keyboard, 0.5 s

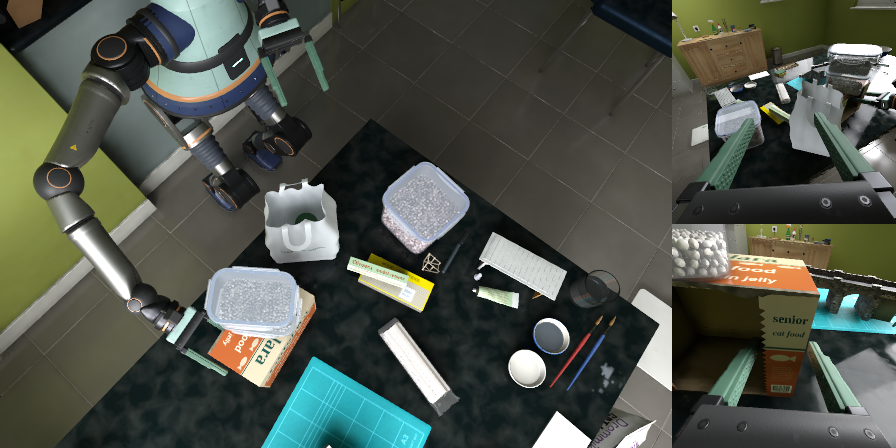R -214 1022 74, 81 33 -48, -51 1 -86, 64. L -55 752 567, 39 37 -84, -91 0 -42, 80. Camera 1841, 1 94 35, 100 -1 0

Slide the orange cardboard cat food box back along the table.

R> a31 r2 w17
